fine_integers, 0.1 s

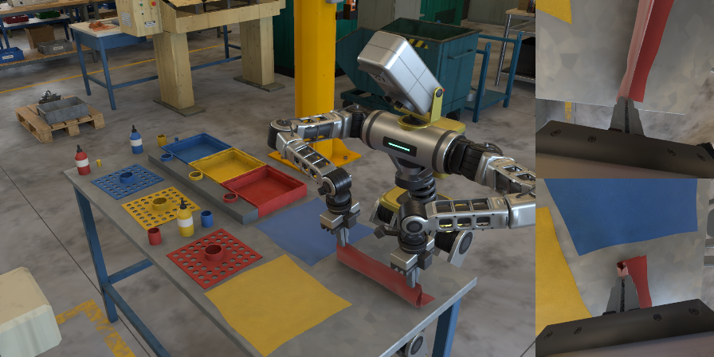R 375 17 82, -16 1 -99, -99 3 16, 3. L 381 252 82, -16 0 -99, -99 3 16, 3. Base. Camera 1264 751 904, -57 -67 -47, -75 66 -4
37467,1735,8157,21058,-21680,-1793,255,38107,25207,8247,21078,-21633,-1707,252,0,0,0

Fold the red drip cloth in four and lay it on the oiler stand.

39172,1633,6541,20686,-21300,-2484,225,39811,25105,6731,20710,-21253,-2400,227,-8,-1,0
